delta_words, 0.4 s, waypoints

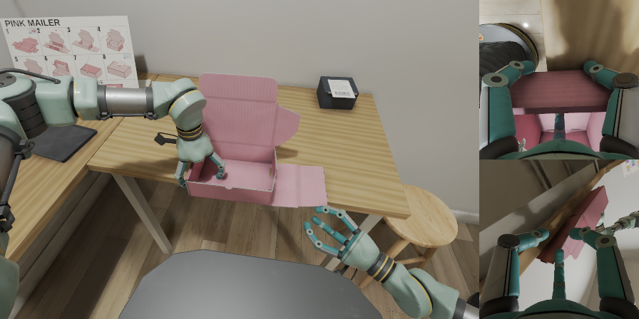R 193 551 285, -70 3 71, -38 -87 -33, 38, tips 0 -27 146, 23 13 147, -23 14 147. L -111 522 415, 2 100 0, -32 1 95, 86, tips 0 51 147, 44 -25 147, -46 -25 147. Base. Head 8 48. Camera 1338, 0 75 67, 100 0 0

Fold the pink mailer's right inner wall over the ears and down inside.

R left 26 up 70 away 7 tipnear 3 ccw 6 tipright 11 open 1t500499500i500500500m499501500 L down 1 near 1 tipaway 0 open 1t500500500i501500500m499499500 B500500500
